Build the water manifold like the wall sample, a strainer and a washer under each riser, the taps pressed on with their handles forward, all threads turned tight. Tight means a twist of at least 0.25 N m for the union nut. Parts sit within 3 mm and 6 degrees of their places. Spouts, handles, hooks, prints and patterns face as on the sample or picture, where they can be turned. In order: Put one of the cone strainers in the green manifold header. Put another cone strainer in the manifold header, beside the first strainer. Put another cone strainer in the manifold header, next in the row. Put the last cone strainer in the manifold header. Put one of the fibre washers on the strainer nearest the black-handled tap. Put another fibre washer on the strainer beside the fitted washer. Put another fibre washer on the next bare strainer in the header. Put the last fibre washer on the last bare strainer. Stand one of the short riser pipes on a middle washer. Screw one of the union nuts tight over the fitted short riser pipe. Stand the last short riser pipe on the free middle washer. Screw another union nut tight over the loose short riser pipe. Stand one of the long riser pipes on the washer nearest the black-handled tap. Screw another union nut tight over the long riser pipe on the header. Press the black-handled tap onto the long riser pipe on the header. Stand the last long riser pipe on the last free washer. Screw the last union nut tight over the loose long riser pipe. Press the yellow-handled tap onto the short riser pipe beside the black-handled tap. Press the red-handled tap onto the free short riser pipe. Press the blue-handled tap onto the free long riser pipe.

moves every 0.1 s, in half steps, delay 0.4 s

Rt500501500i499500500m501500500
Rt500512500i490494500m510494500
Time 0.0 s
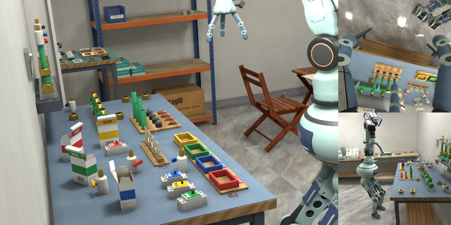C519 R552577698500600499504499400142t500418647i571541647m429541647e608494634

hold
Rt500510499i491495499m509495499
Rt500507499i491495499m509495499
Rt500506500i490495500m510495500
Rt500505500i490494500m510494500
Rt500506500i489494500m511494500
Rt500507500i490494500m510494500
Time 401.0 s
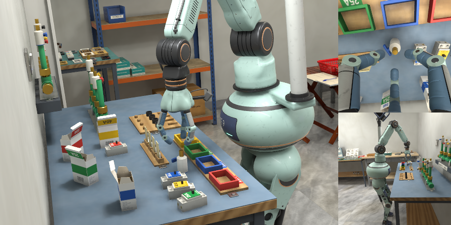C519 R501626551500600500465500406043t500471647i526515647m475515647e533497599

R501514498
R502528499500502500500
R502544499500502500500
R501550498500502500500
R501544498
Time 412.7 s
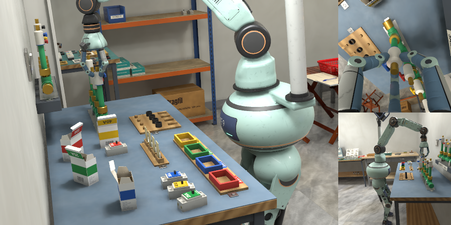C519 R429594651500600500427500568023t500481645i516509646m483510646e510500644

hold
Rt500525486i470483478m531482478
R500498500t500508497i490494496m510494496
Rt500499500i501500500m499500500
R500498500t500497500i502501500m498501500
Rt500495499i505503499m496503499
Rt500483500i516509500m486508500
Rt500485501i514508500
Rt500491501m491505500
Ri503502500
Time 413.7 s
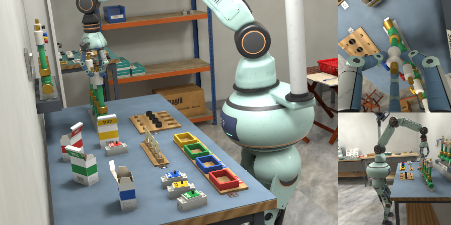C519 R429594651500600500427500568029t500477646i519511646m480512647e510500644

hold
hold
hold
R500496500
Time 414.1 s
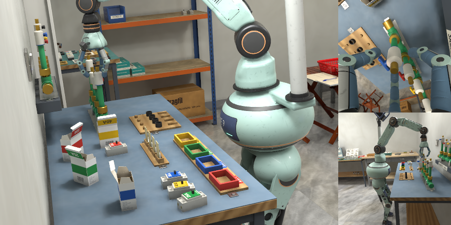C519 R429594651500600500427500568059t500463646i532519646m468519646e510500644

R500484500
R502466501
R510444503
R525432507
R559448518
R588470526
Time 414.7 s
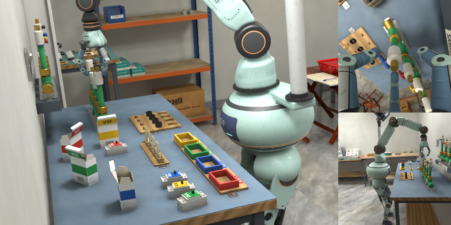C519 R429591651500600500427500568059t500463647i532519646m467519646e510500644

R592482527
R582486524
R558490517
R536494511
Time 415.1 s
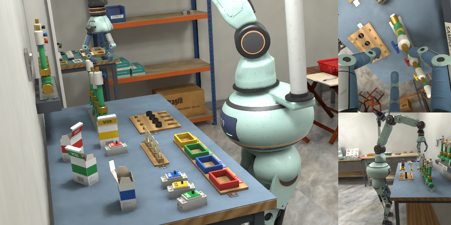C519 R438580654500600500427500568059t500463647i533519646m467519646e519493644

R517498507
hold
R500500500
hold
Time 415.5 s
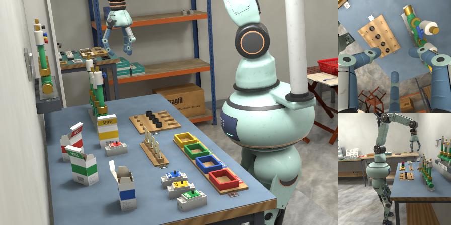C519 R454577658499600500427500568059t500463647i533519646m467519646e534486644

hold
hold
hold
hold
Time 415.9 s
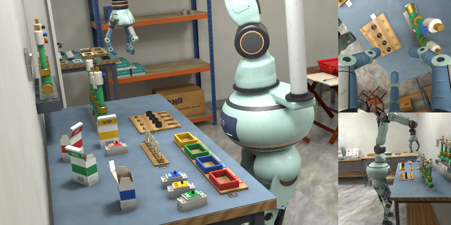C519 R456576659500600500427500568059t500463647i533519646m467519646e536485644

hold
hold
hold
hold
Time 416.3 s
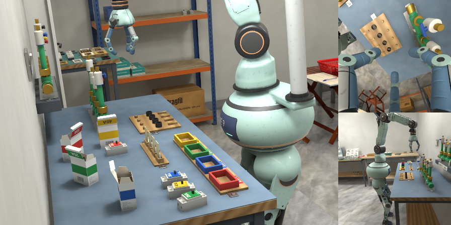C519 R456576659500600500427500568059t500463647i533519646m467519646e536485644

hold
hold
hold
hold
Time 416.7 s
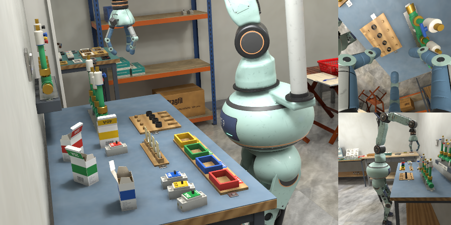C519 R456576659500600500427500568059t500463647i533519646m467519646e536485644

done
